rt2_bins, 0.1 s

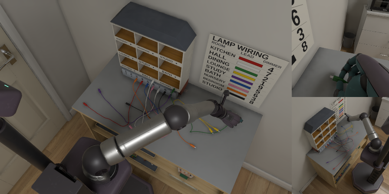R 692 -401 26, 50 -6 -87, -12 -99 0, 0, tips 18 35 106, 19 56 108, 6 44 64, -10 41 57, -21 41 52. Base. Camera -88 -370 1327, 43 30 -85, 51 -86 -5

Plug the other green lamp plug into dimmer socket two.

0 128 128 128 128 128 128 255 128 128 128 128 128 128 128 129 128 128 128 128 128 128 128 128 128 128
